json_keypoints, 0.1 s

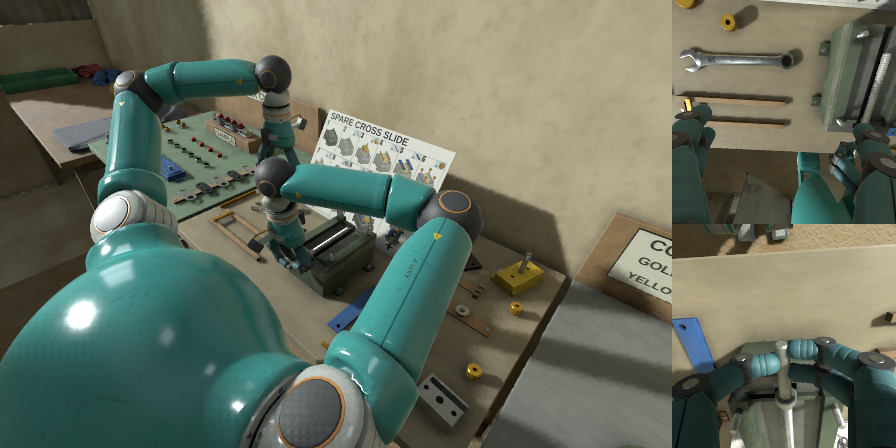R 317 104 922, 10 0 -99, 1 100 0, 4, tips 0 -12 129, 12 10 130, -12 10 131. L 419 254 1042, -1 0 -100, 1 -100 0, 126, tips 0 75 145, 12 -74 147, -12 -74 147. Base. Camera -12 -332 1453, 58 54 -61, 69 -72 2
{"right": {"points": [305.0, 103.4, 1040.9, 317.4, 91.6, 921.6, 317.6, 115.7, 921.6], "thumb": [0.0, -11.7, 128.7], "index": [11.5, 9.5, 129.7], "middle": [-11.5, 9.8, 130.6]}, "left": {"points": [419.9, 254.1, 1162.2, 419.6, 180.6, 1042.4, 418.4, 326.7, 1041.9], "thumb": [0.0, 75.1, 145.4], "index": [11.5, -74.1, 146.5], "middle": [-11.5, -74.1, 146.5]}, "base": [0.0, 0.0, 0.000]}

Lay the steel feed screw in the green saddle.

{"right": {"points": [304.6, 103.7, 1037.1, 317.5, 93.9, 917.8, 317.7, 113.9, 917.8], "thumb": [0.0, 9.2, 112.5], "index": [11.5, -7.6, 119.4], "middle": [-11.5, -11.2, 113.5]}, "left": {"points": [419.7, 254.1, 1162.3, 419.5, 180.6, 1042.5, 418.3, 326.7, 1042.0]}, "base": [-0.1, 0.0, 0.000]}
